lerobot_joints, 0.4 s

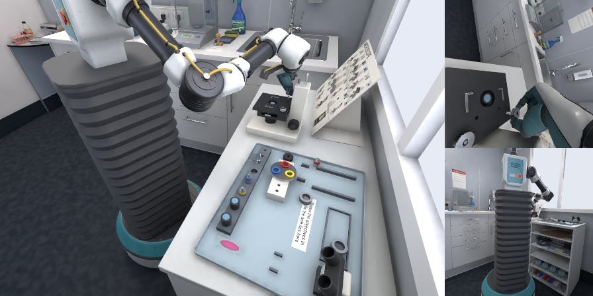R joints 6 51 100 73 -64 -68, 480 -414 975, 38 -18 -91, 42 91 0, 7, tips 16 31 124, 15 62 125, 7 45 63, -10 43 56, -22 42 51. Torso joints 449. Base. Camera -228 -880 1382, 48 60 -65, 77 -64 -3
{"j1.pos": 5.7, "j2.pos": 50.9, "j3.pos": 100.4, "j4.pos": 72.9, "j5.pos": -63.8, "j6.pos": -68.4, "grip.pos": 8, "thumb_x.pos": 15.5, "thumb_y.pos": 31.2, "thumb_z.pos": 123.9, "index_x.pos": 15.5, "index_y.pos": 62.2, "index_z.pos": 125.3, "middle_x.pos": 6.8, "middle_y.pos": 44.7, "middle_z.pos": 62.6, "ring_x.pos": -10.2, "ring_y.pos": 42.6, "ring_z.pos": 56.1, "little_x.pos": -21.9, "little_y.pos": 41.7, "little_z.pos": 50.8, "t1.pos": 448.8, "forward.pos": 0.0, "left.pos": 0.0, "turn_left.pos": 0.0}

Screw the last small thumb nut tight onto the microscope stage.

{"j1.pos": 7.6, "j2.pos": 49.8, "j3.pos": 98.7, "j4.pos": 73.2, "j5.pos": -66.2, "j6.pos": -68.8, "grip.pos": 0, "thumb_x.pos": 17.1, "thumb_y.pos": 47.5, "thumb_z.pos": 118.4, "index_x.pos": 17.4, "index_y.pos": 46.2, "index_z.pos": 120.3, "middle_x.pos": 6.8, "middle_y.pos": 44.5, "middle_z.pos": 62.8, "ring_x.pos": -10.3, "ring_y.pos": 42.8, "ring_z.pos": 56.0, "little_x.pos": -21.4, "little_y.pos": 41.8, "little_z.pos": 50.7, "t1.pos": 448.8, "forward.pos": 0.1, "left.pos": 0.2, "turn_left.pos": 0.0}
